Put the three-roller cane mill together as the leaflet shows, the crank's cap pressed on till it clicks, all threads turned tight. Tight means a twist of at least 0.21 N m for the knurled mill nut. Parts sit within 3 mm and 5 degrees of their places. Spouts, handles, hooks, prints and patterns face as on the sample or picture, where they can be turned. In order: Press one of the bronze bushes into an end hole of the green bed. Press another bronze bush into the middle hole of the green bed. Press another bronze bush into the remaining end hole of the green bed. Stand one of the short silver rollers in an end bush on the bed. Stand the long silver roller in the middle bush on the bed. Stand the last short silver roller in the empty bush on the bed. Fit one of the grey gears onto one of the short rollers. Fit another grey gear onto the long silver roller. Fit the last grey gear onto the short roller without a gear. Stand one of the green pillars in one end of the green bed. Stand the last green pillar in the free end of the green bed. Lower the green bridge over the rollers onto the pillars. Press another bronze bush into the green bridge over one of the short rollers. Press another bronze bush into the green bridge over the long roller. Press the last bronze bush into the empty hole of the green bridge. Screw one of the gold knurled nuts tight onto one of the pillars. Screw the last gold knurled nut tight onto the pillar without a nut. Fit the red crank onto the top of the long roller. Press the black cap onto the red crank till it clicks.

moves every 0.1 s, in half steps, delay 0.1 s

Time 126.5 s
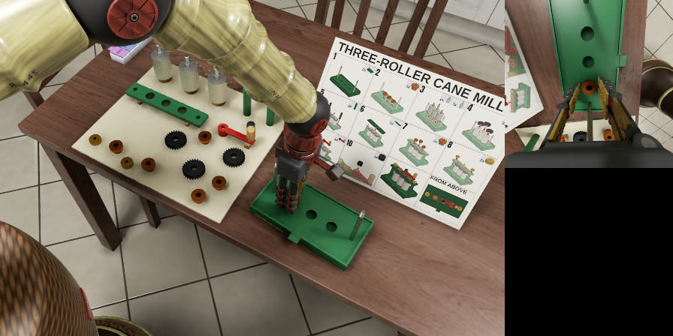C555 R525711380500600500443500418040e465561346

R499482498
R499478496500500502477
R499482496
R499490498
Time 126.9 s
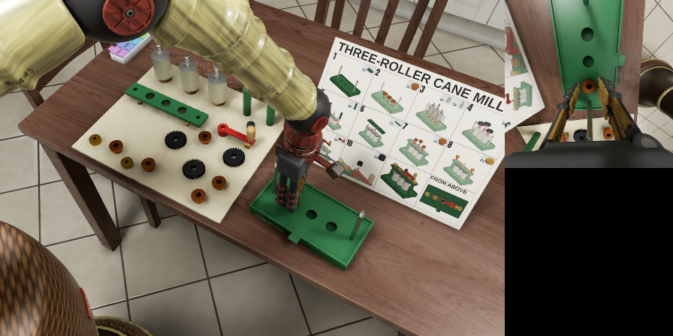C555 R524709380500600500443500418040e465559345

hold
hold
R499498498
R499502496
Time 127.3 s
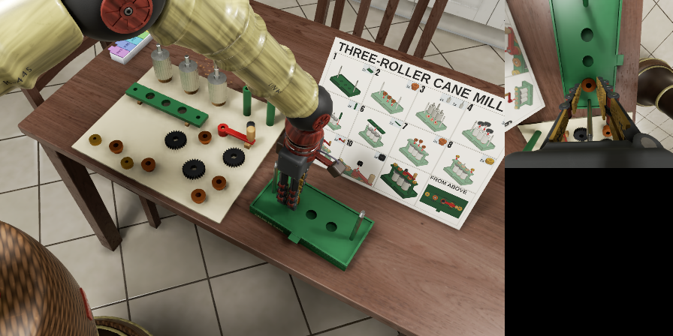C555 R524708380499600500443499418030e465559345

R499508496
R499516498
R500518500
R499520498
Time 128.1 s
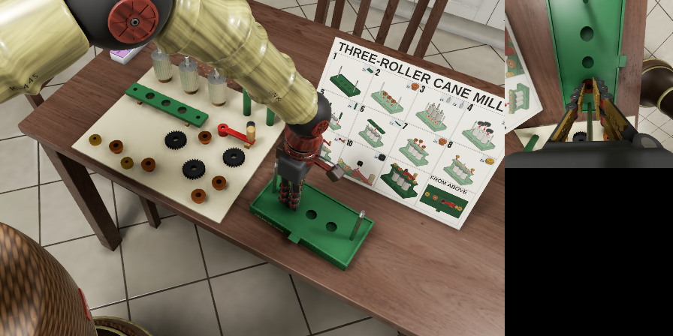C555 R525712380499600500443500418018e466562346

R497526497
hold
hold
R497518497
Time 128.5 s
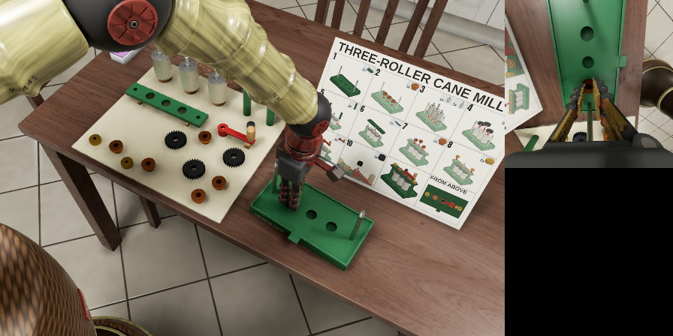C555 R525712380499600500443499418018e467563347

R497512497
R497504497
R497498497
R497490497
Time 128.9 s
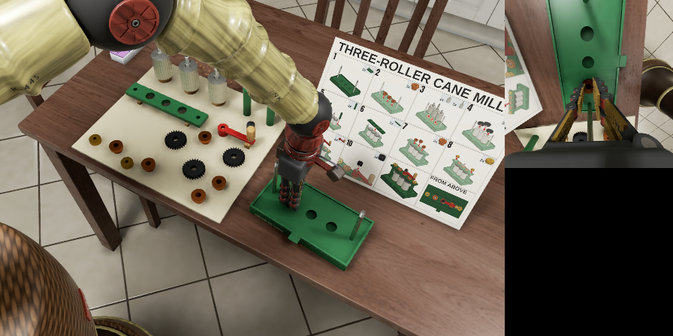C555 R525712380499600500443499418017e466563346

R497480497
R495452497
R495426497
R492398500
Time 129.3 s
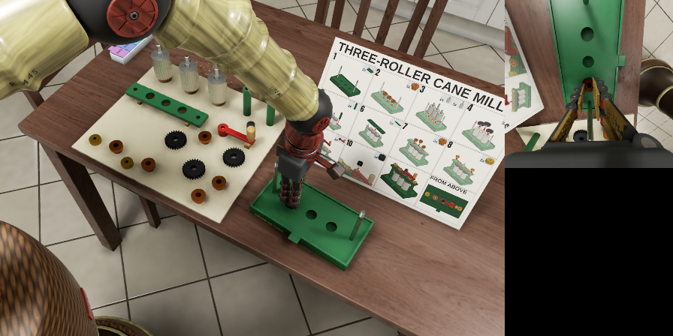C555 R524709380499600500443499418017e465559345

R485386501
R476380506
R463386509
R443406515
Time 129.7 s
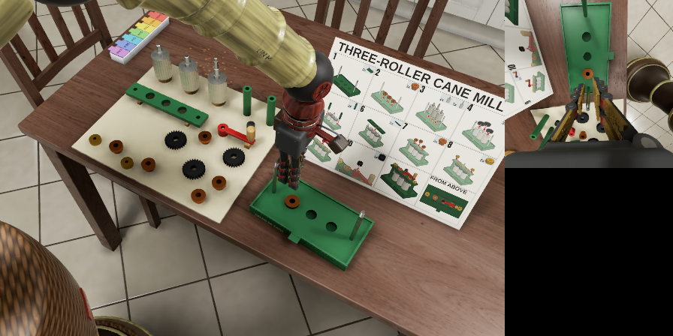C555 R523690381500600500443500418017e456545341

R427430519
R409466525
R398496530500500502533
R391524531
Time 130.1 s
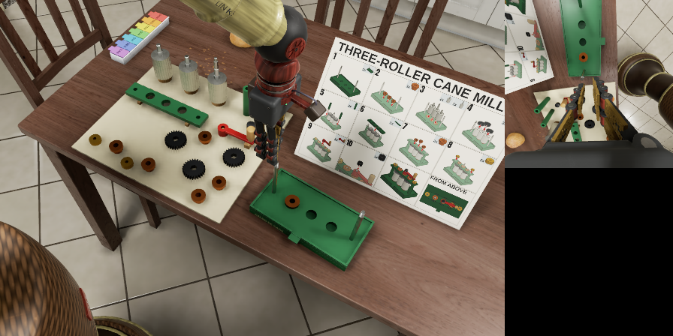C555 R508673385500600500443500418017e443533340

R391536531
R392542529
R392544529
R392542529
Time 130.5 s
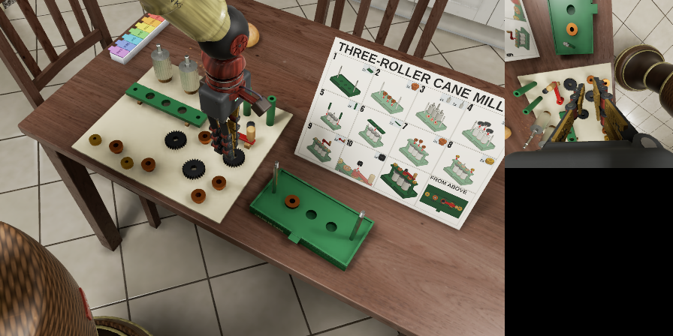C555 R487680392500600499443499418020e435532345

R392542529
R392544529
R394544529
R398546528
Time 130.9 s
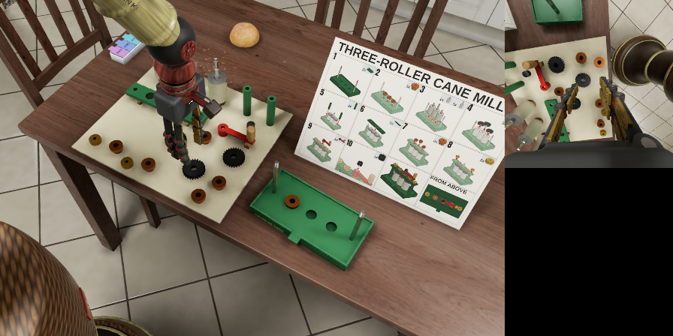C555 R468688397500600499443499418047e427533352

R407544526
R423544520
R440538516
R458534510
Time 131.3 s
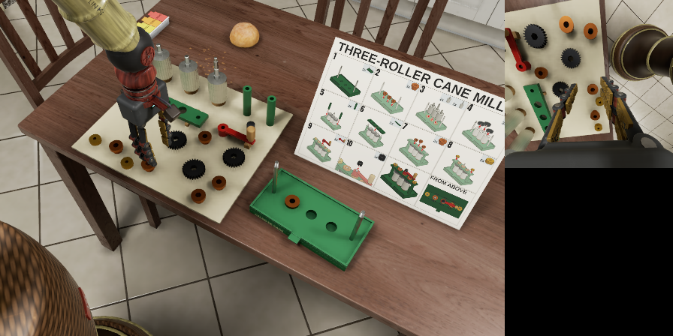C555 R448697403500600499443499418050e420537360

R471528507
R481524502
R489518501502502500500
R496512499
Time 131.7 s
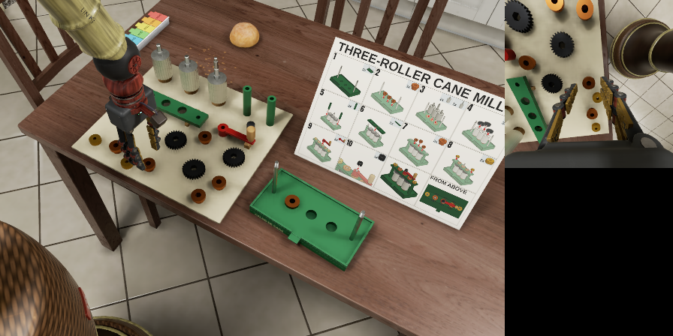C555 R440705406500600499443499418050e419542365

hold
R499500498
hold
hold
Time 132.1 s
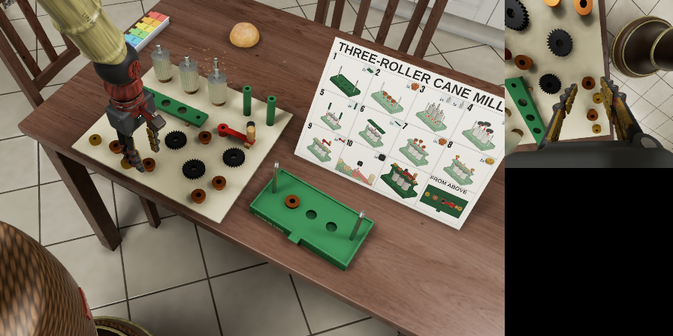C555 R439707406500600500442500418050e419543366

hold
R500500498
R500506498500498500500
R500518498
R499528498
R499530498
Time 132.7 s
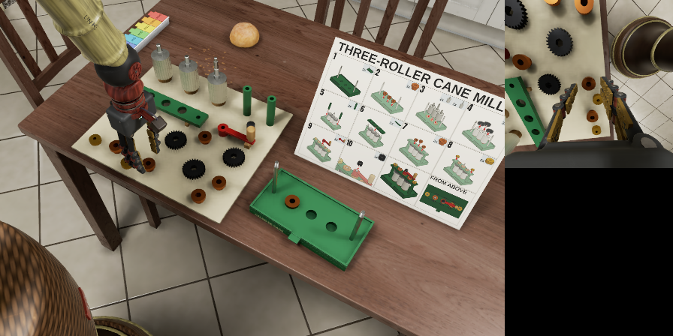C555 R439709406500600500443499418050e420545367

R498524500500500500474
R500514500
hold
R499500496
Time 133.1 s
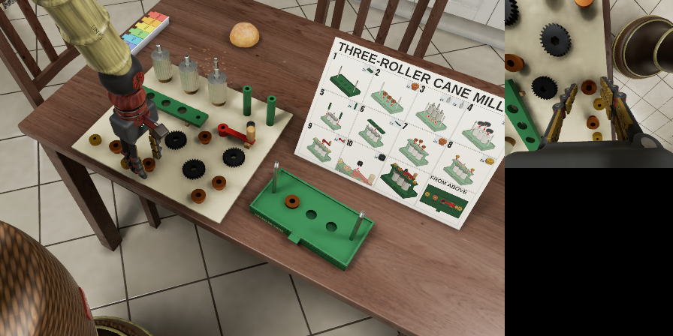C555 R439715406499600499443499418050e421549370

hold
hold
hold
hold
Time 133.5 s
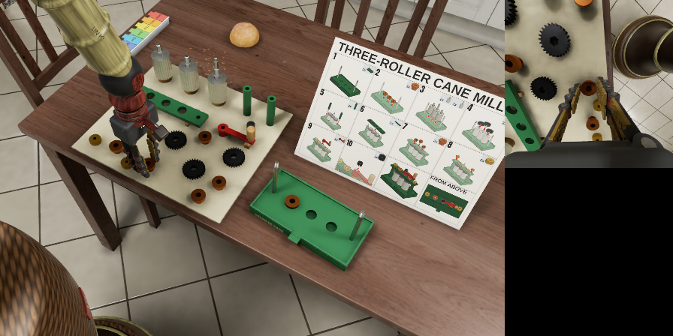C555 R439716406499600499443499418031e421549370

R500490498
R502480499500500500493
R514456493500500500504
R528438486
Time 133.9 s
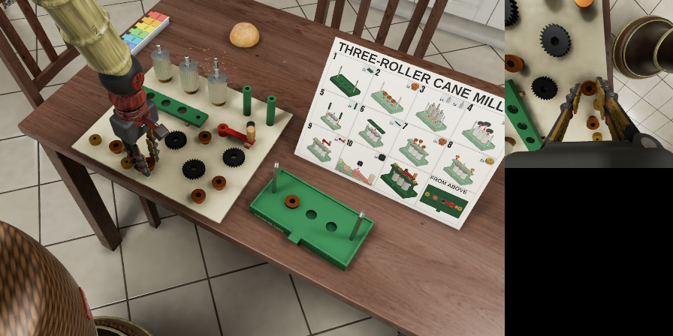C555 R439714406499600499443499418031e421548369

R557424479
R578424470500500500500
R595430466
R599438465
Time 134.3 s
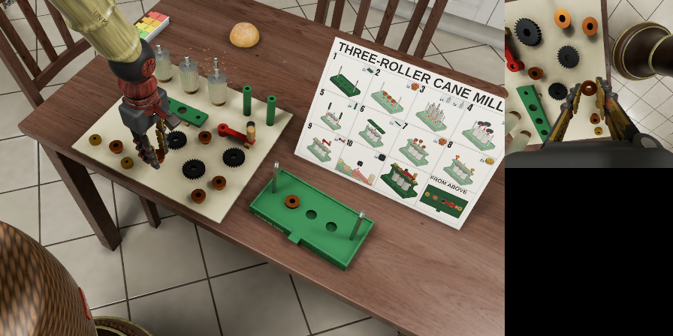C555 R449701402499600500443499418031e423539360

R602444463
R604446462
R604448462
R606452462
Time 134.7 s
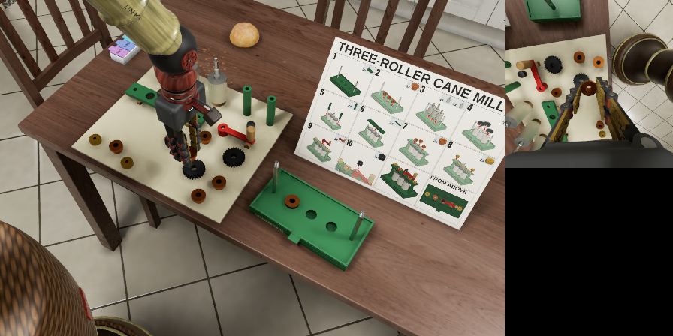C555 R470690396499600500443499418031e430534350

R607454460
R609458459
R609462459
R609470459
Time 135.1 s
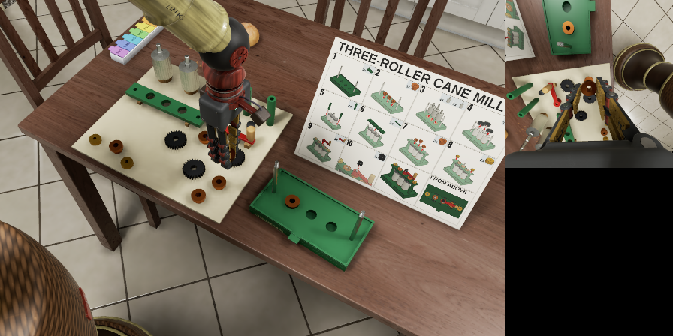C555 R488682389499600500443499418031e438533343

R611480459
R611494459
R606514462
R597534464
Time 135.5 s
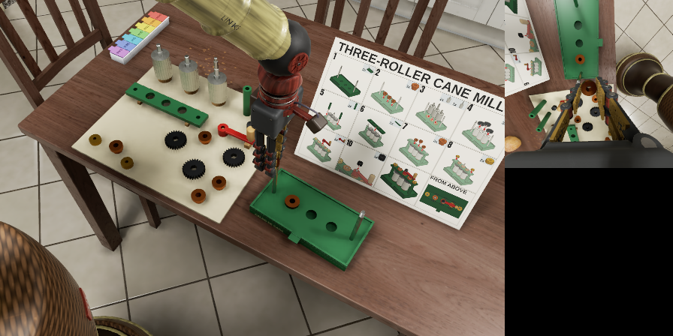C555 R511677381498600500443499418031e449537339

R578552470
R559566478
R541578483501502496500
R528582488
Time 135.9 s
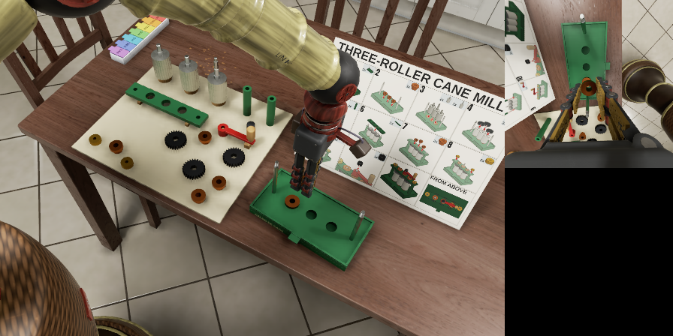C555 R531688375498600500443499418031e461548338

R515578491
R507568496
R502552499
R498536500
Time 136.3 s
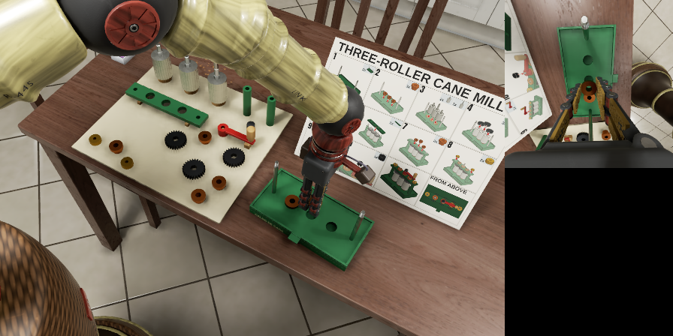C555 R535703373499600500442499418031e468559340

R498516500
R498506500
hold
hold
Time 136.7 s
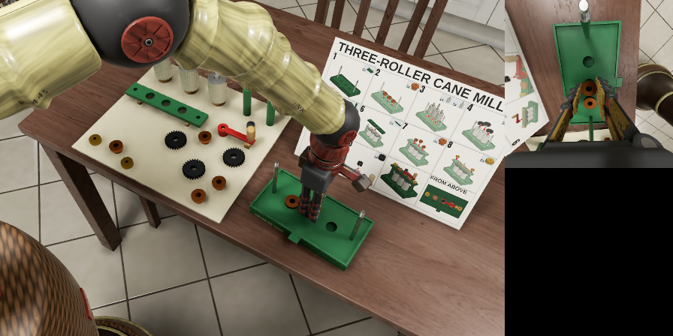C555 R535709373500600500442500418031e470563341

R499496498
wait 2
R499498498
R499502496
R499508496500498500500
R499510496
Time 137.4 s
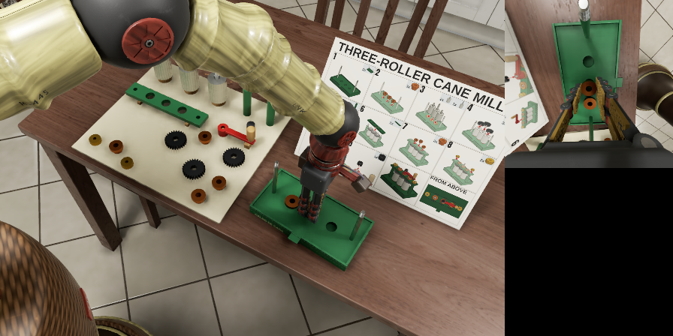C555 R535710373500600500442500418031e470564341

R499510498
R499508498
R497506497
Re515512508
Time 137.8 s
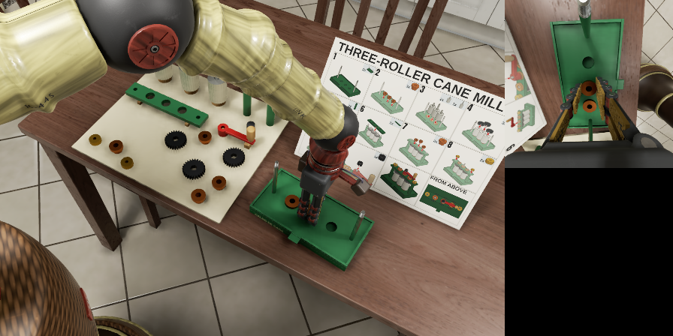C555 R535712373500600500443500418031e471565341

hold
R499504498
hold
hold
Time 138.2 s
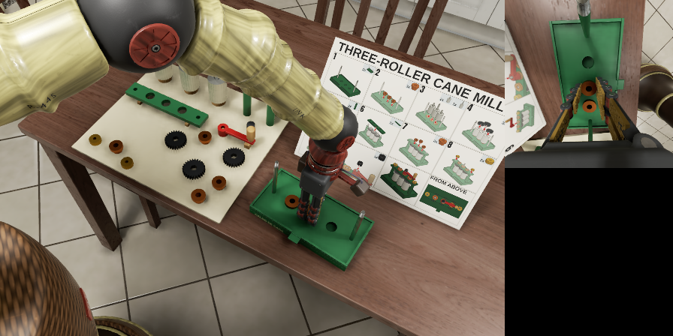C555 R535712373500600500443500418031e471565341

R499500498500500500510
R499498498
hold
hold
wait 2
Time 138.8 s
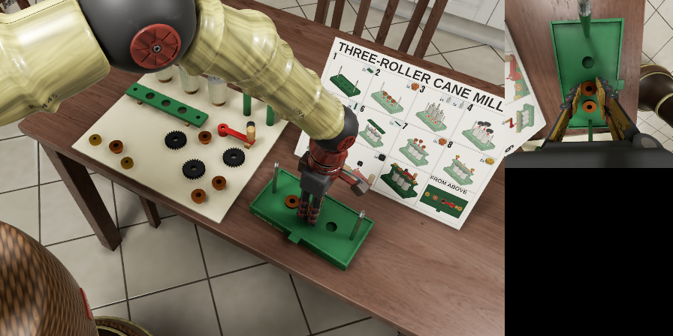C555 R535713373499600500443499418035e471565341

hold
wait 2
R499494498
R499488498
R499480498
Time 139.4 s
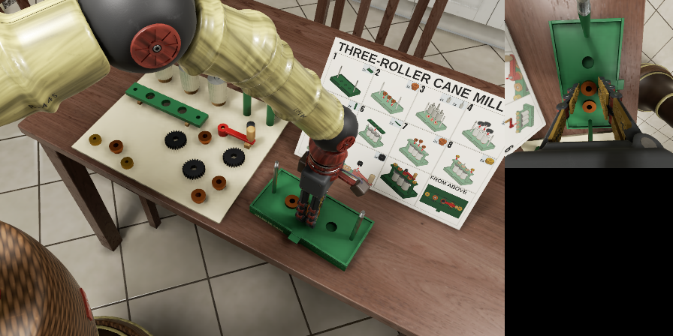C555 R535712373499600500443499418041e471565341

R499476498500500500476
R499480498
hold
hold
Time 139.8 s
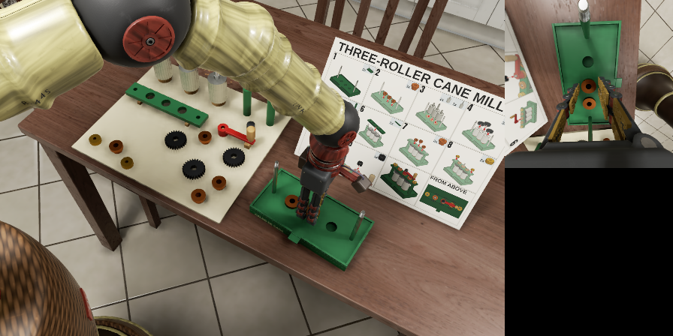C555 R535709373500600500443499418041e470563341

hold
hold
R499500498
R499508498
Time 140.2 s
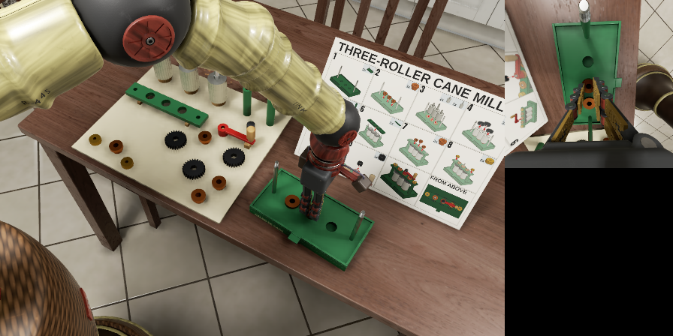C555 R535709373499600499443499418017e470563341

R499516498
R499520498
R499526498
R499530498
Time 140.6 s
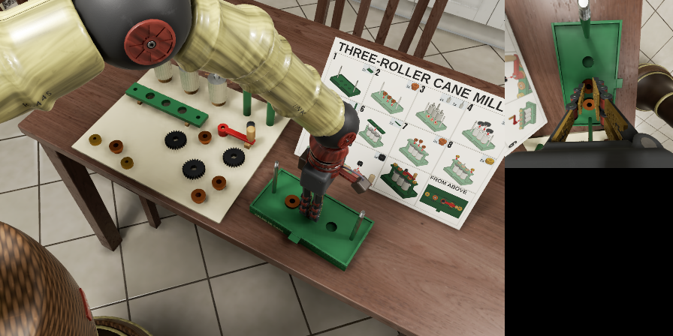C555 R535710373500600500443499418017e471564341

R499532498
R499528498502498500500
R499530498
hold
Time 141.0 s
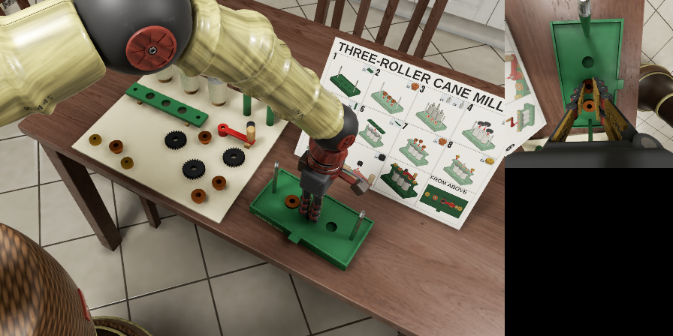C555 R535712373499600500443500418017e472566342

hold
R499526498
R499520498
R499514498
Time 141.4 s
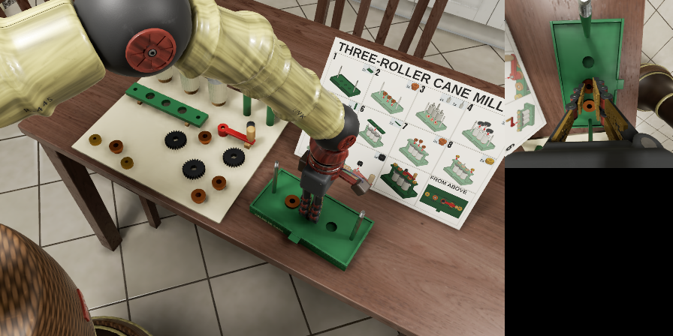C555 R535712373499600500443499418017e472567342

R499510498
R499504498
R499498498
R499492498
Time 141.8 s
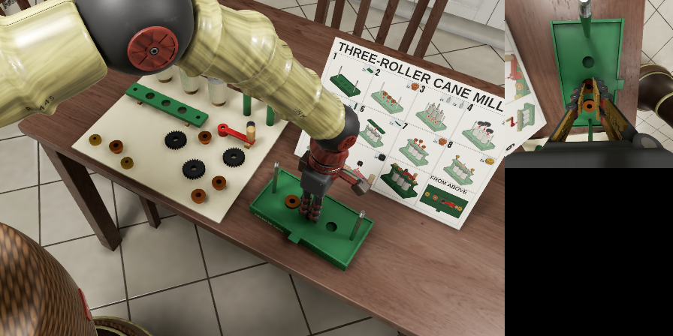C555 R535712373499600500443499418017e472566341

R499482498
R497456497
R492428498
R486404499
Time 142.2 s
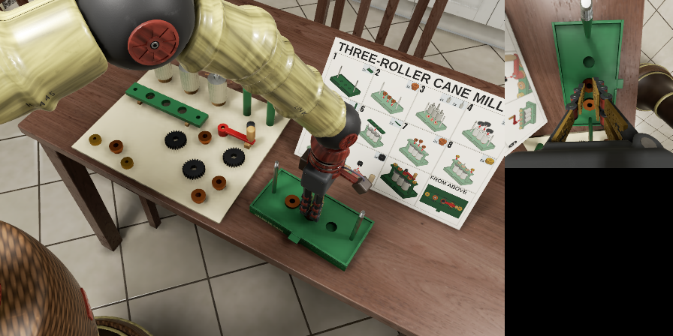C555 R535709373499600500444500417017e470563341

R477394502500498500500
R462394505
R445406507498496501500
R425428510500494502500
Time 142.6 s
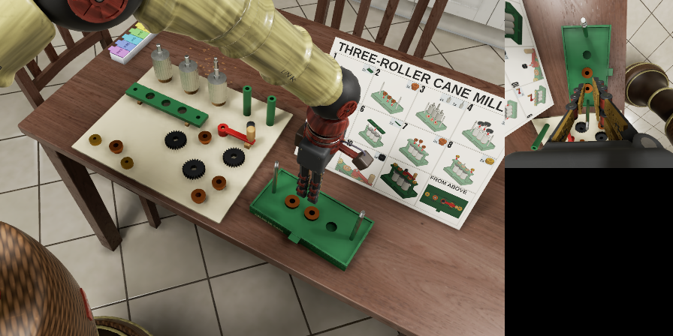C555 R531689374500600501444500417017e461548338

R410450515500494502533
R397478518500492502500
R388498518500492502500
R387518517500492502500
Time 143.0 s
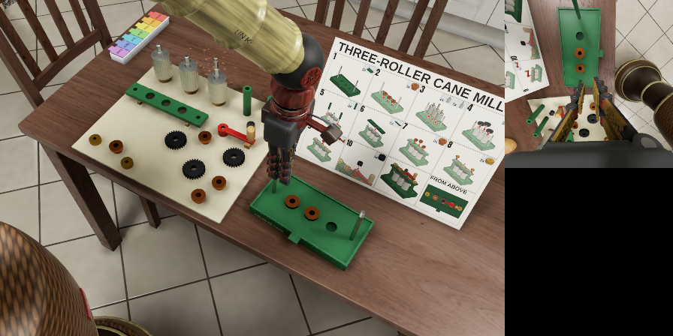C555 R514679377500600500448500415017e448536337

R389528516500492502500
R393538517500492500500
R397544516502492500500
R406550514501494502500
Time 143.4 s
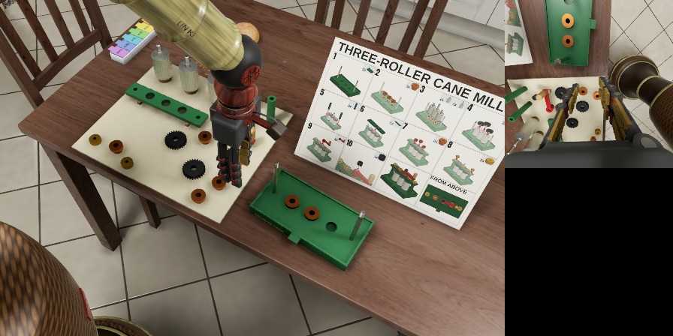C555 R494683380500600499452499412043e439533340

R421552511501494502500
R440554508
R458552504
R473550502500498500500
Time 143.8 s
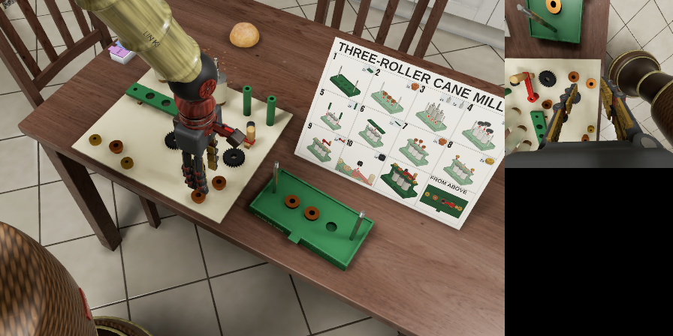C555 R475695383500600500457500410050e436536346

R481546502
R488538499
R494528499
R499514498502500500500
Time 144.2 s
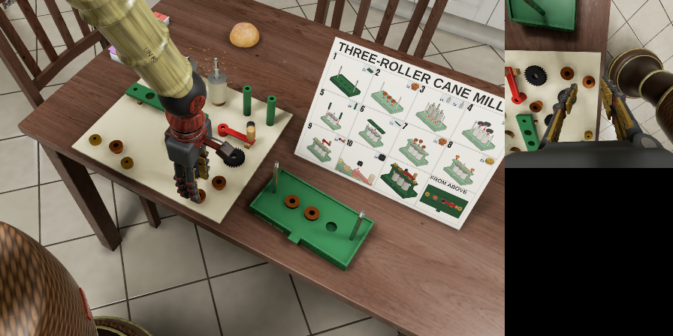C555 R471705384500600499457499410050e438542351

R499506498
hold
hold
hold
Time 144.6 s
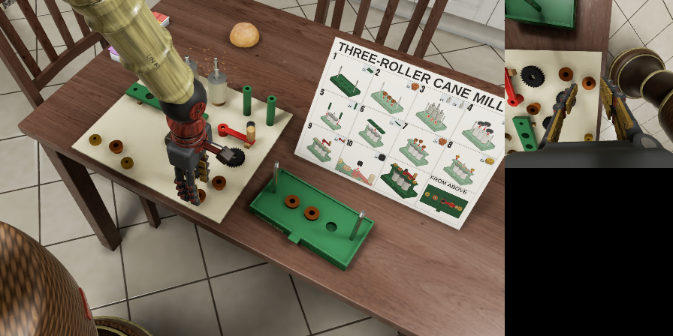C555 R471708384499600500457500410050e439544352

R499500498
R499504498
R499518498500498500500
R499528498
R499530498
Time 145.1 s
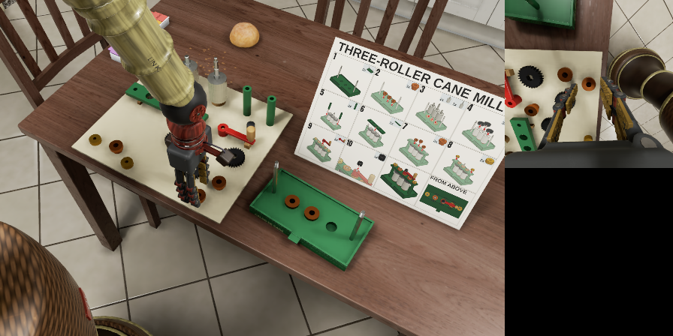C555 R471710384499600500458499409050e440545353

R500524498500500500474
R500512498
R499504496
R499498498
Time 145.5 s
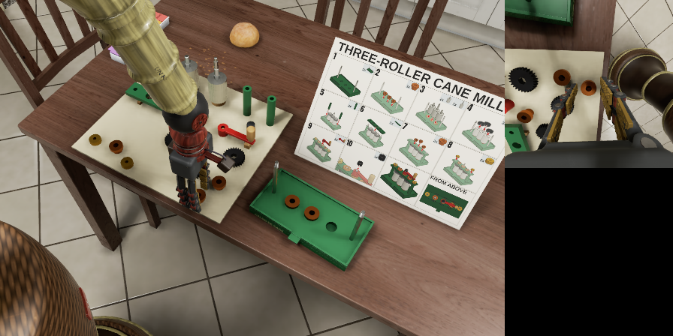C555 R471715384499600499458499409048e442549355

R499498498
hold
hold
hold
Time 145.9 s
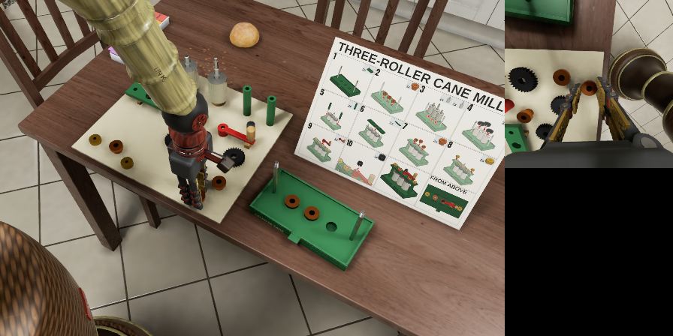C555 R471715384499600499458499409032e442549355

R500490498
R500480498
R505456497
R514434493
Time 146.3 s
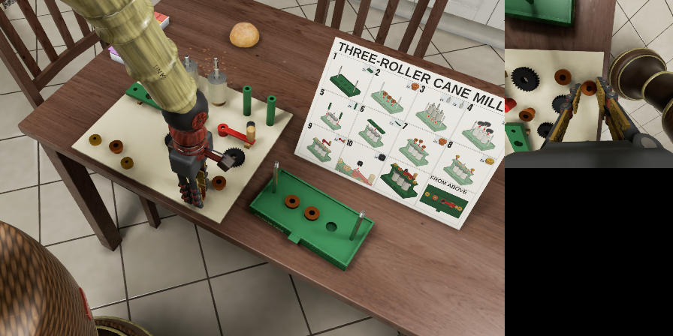C555 R471713384499600499458499409031e441548355

R538414487502504500500
R563412480
R586420476500506500500
R599434475498506500500
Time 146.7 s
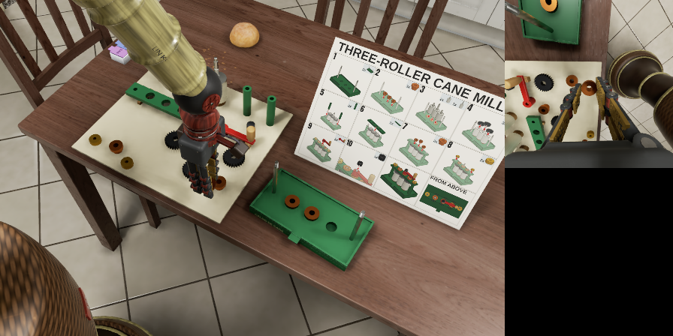C555 R480697382499600501456500410031e439539347

R606450473498508500500
R608460471498508500500
R609466469500508498500
R611470470500508498500
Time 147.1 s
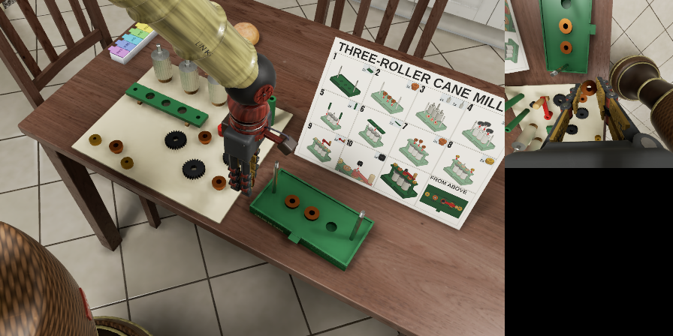C555 R501688377498600500452499413031e445537340

R613478468500508498500
R615488469499508498500
R611504470499506498500
R602516472500506498500
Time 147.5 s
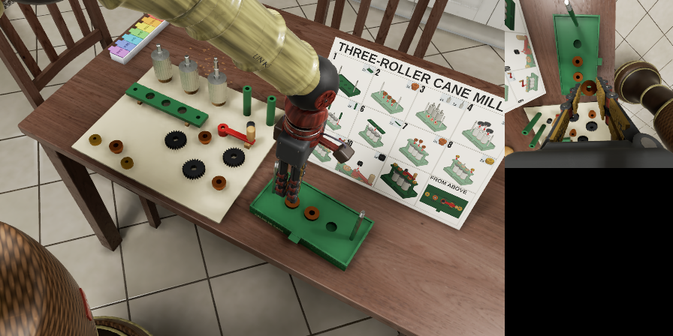C555 R524685371499600500447499415031e455542336

R586532476500506498500
R569544480500506498500
R549554485
R533558490500502498500
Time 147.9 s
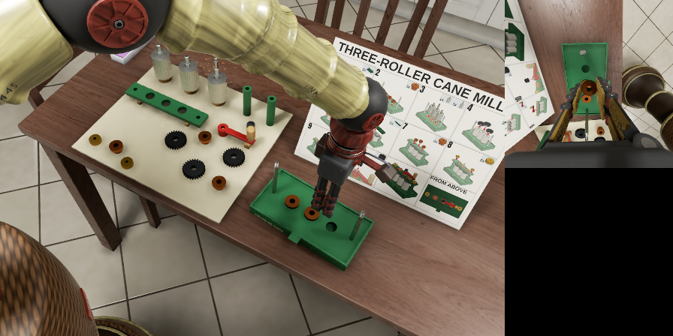C555 R541693366498600500444499417031e467553335

R520560495500502498500
R509558496
R502546499
R500530498
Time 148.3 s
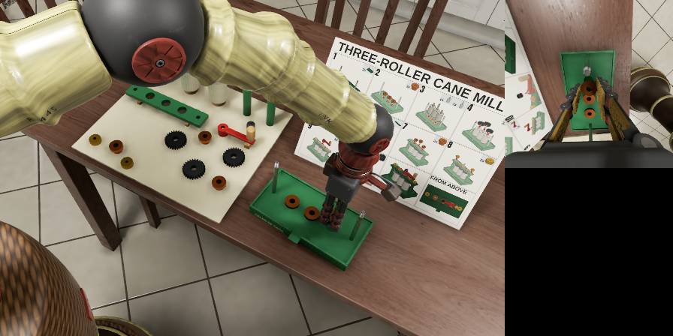C555 R546705365498600500443499418031e473564335

R500514500
hold
R498498500
hold
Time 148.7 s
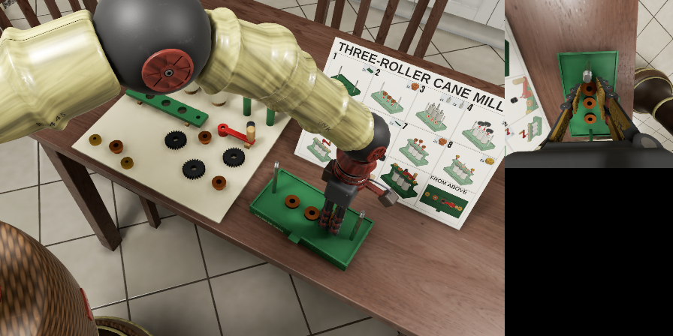C555 R546709365499600500443499418031e475567336

hold
R499496498
hold
R499500498
R499502498
R499508498
R500510500
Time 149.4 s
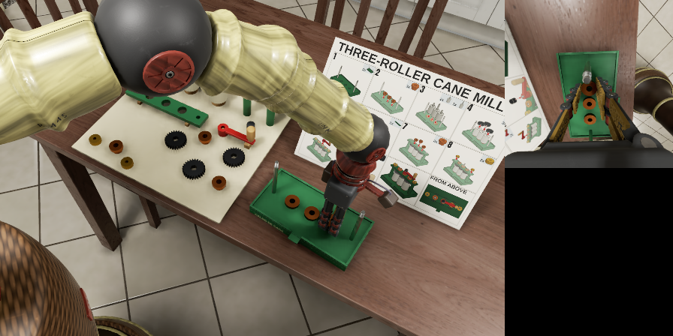C555 R546710365499600500443499418031e475568336

R498512500
R498508500
R499504498
R499504498
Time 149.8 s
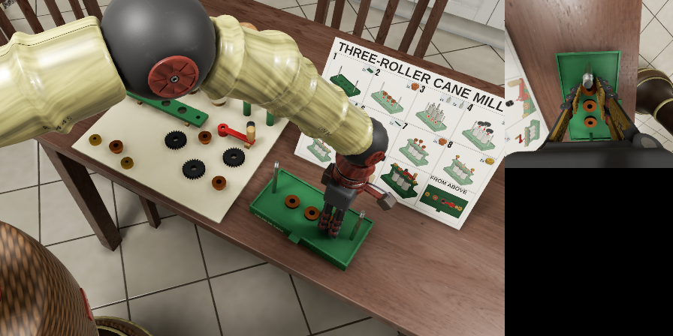C555 R546712365499600500443499418031e476569336

Re511508507
hold
hold
hold
